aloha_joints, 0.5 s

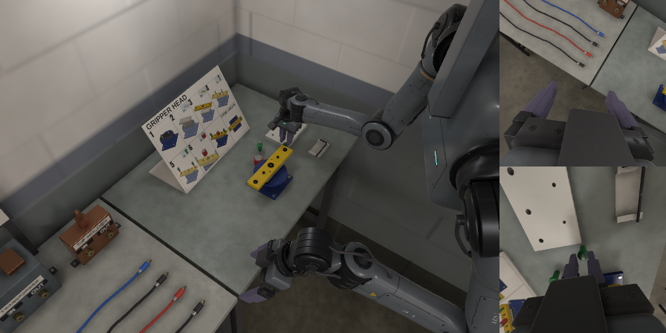R joints 10 1 27 73 27 -82 59, 422 -447 68, 0 0 -100, -93 38 0, 21. L joints -22 7 -7 136 9 -79 0, 399 237 305, 57 0 -82, 0 -100 0, 94. Torso joints 693. Base. Camera 321 598 1116, 15 -64 -76, -97 -23 0
[-0.387, 0.124, -0.114, 2.379, 0.160, -1.383, 0.007, 1.00, 0.178, 0.016, 0.470, 1.270, 0.471, -1.425, 1.026, 0.22, 0.693, 0.000, 0.000, 0.000]

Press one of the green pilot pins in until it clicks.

[-0.387, 0.124, -0.114, 2.379, 0.160, -1.383, 0.007, 1.00, 0.188, 0.010, 0.489, 1.236, 0.460, -1.391, 1.023, 0.00, 0.693, 0.000, 0.000, 0.000]
